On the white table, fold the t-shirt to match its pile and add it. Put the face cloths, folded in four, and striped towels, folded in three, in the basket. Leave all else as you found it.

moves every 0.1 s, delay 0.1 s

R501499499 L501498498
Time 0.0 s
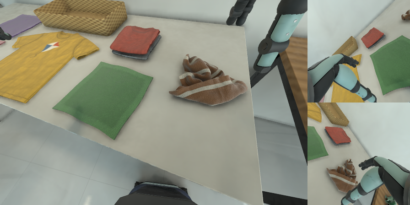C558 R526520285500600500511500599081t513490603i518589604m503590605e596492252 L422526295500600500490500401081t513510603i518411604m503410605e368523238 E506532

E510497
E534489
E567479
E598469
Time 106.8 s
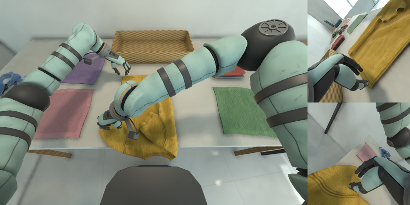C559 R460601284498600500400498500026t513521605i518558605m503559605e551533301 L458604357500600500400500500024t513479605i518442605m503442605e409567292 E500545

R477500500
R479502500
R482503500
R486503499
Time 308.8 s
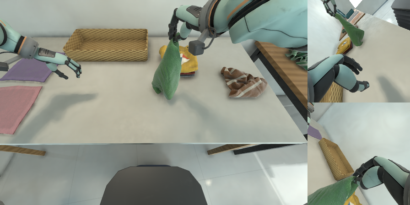C559 R515547333480590538456457579000t509537603i518546605m502548606e606531281 L418581329500600500404500473031t513482605i518439605m503439606e370551258 E500545

R516499502 B497515501
R516499502 B497514500
R516498502 B497514500
R516498502 B497514501
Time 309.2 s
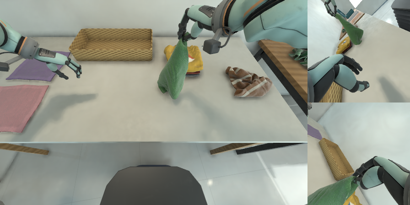C559 R522547334480590538456457579000t509537603i518546605m502548606e612531276 L418582330500600500404500473031t513482605i518439605m503439606e370552258 E500545

R513499501 B497513501
R513499501 B497512500
R513498502 B497512500
R512498501 B498511500
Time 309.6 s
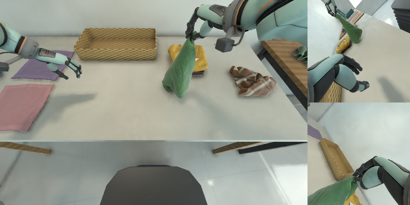C559 R527547335480590538456457579000t509537603i518546605m502548606e615532273 L418582330500600500404500473031t513482605i518439605m503439606e371552258 E500545

R511498501 B498510500
R510499501 B498510501
R510499501 B498509501
R508498500 B498507500
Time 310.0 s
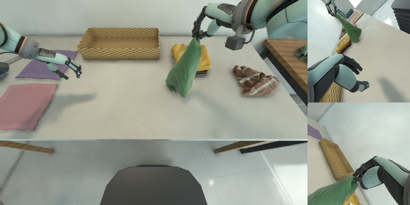C559 R532547336480590538456457579000t509537603i518546605m502548606e618531269 L418582330500600500404500473031t513482605i518439605m503439606e370552258 E500545

R508499500 B498507500
R508499500 B499506500
R505498500 B499505500
R504499500 B499504500
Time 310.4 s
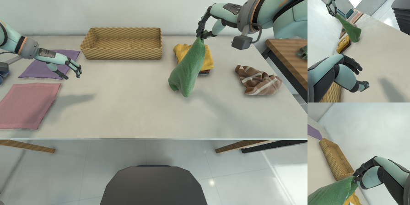C559 R535547337480590538456457579000t509537603i518546605m502548606e619531267 L418582330500600500404500473031t513482605i518439605m503439606e371552258 E500545

R504499499
R503498499 B500501500
hold
hold
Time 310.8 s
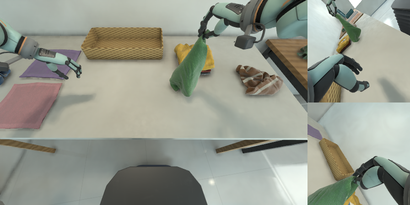C559 R536547337480590538456457579000t509537603i518546605m502548606e620531266 L418582330500600500404500473031t513482605i518439605m503439606e371552258 E500545

hold
hold
hold
hold
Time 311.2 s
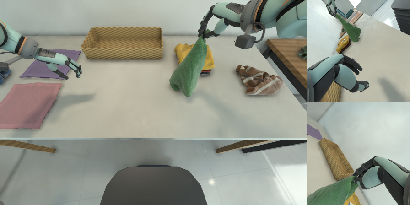C559 R536547337480590538456457579000t509537603i518546605m502548606e620531266 L418582330500600500404500473031t513482605i518439605m503439606e371552258 E500545

hold
hold
hold
hold
R499493502500498500500
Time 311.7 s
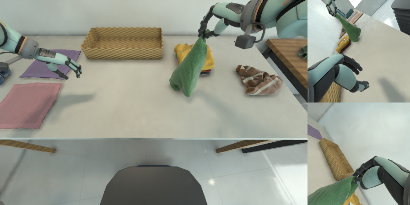C559 R536547337480590538456457579000t509537603i518546605m502548606e620531266 L418582330500600500404500473031t513482605i518439605m503439606e371552258 E500545

R497488507500496500500
R493483512500494500500
R490479516500493501500
R488480521501491501500
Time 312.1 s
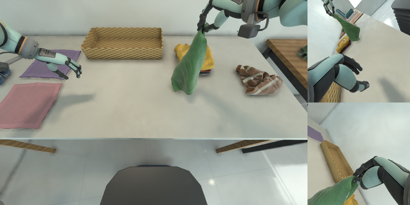C559 R534542342477590536451457576000t509537603i518546605m502548605e616530271 L418582330500600500404500473031t513482605i518439605m503439606e371552258 E500545

R486484525501489500500
R483490529499489499500
R480497531498489498500
R479500522498490498500
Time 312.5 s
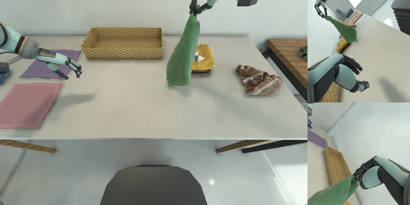C559 R528537352473591531440458569000t510537603i518546605m502548605e609532280 L418582330500600500404500473031t513482605i518439605m503439606e371552258 E500545

R479503509498492498500
R480511492499496498500
R481519479499499498500
R482523475498500498500
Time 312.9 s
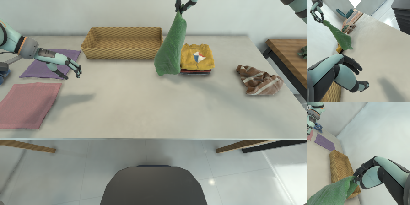C559 R519539356472593525431463562000t510537603i518546605m502548605e600533287 L418582329500600500404500473031t513482605i518439605m503439606e371552258 E500545

R482524475498500498500
R482524477498500497500
R483523478497500497500
R483522479497500498500
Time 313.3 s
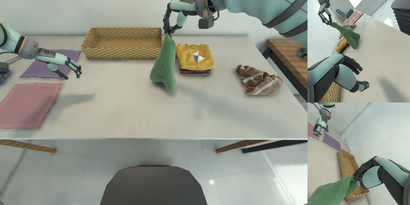C559 R510551346476594522430467563000t510537603i518546605m502548605e600535288 L418582329500600500404500473031t513482605i518439605m503439606e371552258 E500545

R483523479498500498500
R483524479498500497500
R483524479497500497500
R484524480497500498500
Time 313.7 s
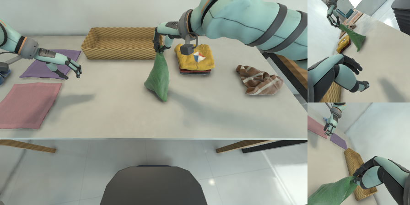C559 R501563336480596518429473565000t510536603i518546605m502548605e596539291 L418582329500600500404500473031t513482605i518439605m503439606e371552258 E500545

R484525480498499498500
R484525480498499497500
R485525480497500497500
R485525481497500497500
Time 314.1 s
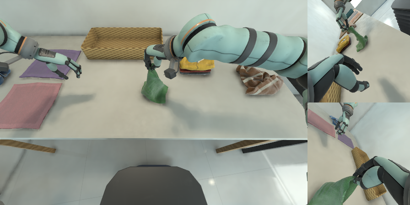C559 R495574329484597515428478565000t510536603i518546605m502548605e592543294 L418582329500600500404500473031t513482605i518439605m503439606e371552258 E500545

R484525481497500497500
R484525481497500497500
R485525481496500496500
R485526481496500496500
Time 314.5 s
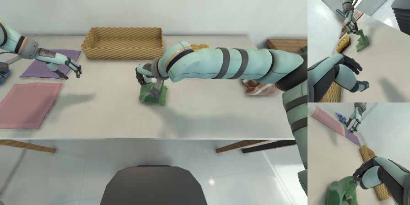C559 R487587320489599510427485566000t510536603i518546605m502548605e583549298 L418582330500600500404500473031t513482605i518439605m503439606e371552258 E500545

R485527482496500496500
R485526482497500496500
R485525483497500496500
R487524484497500497500
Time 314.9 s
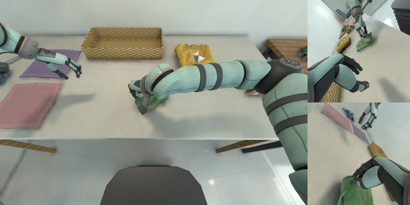C559 R480599312496600505426494567000t510536603i518546605m502548605e573556300 L418582330500600500404500473031t513482605i518439605m503439606e371552258 E500545

R489521486497500497500
R492515489498500498500
R495509492499499499500
R498504496499500499500
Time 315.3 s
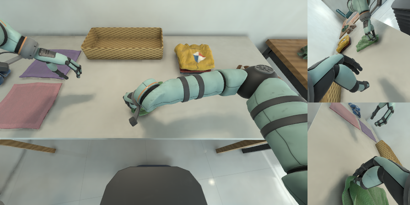C559 R476608307500600501426499567000t510536603i518546605m502548605e567560300 L418582329500600500404500473031t513482605i518439605m503439606e371552258 E500545

hold
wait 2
Rt506525487i498482491m502489495
R501497499t505513494i499490495m501494497
R501496499t503495501i499503500m501503500
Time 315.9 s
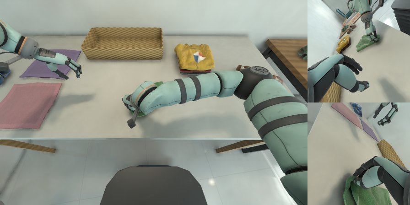C559 R475609306500600500426500567000t510536603i518546605m503548605e567560300 L418582330500600500404500473031t513482605i518439605m503439606e371552258 E500545

Rt502493502m500501500
R501497499t503486502i499509501m501507500
R501496499t503491502i499505501m500503500
Rt501490500i500508500m500507500
